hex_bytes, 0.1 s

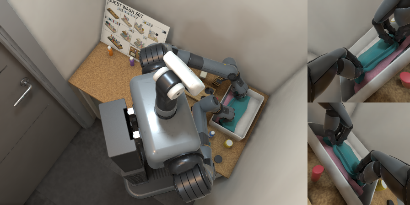R 397 1347 440, 8 100 -2, 98 -8 -17, 0, tips 9 40 122, 24 51 124, 6 59 127, -13 48 121. L 475 1349 563, 6 100 -6, -76 8 64, 0, tips 22 -45 122, 25 -59 126, 6 -52 123, -13 -49 121. Base. Camera 1408, 0 93 36, 100 0 0

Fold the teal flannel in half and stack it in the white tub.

8057FF80580D7FD800FFF8008008008008008008008008008008008008058068077ED800800FFF800800800800800800800800800800800800800800800
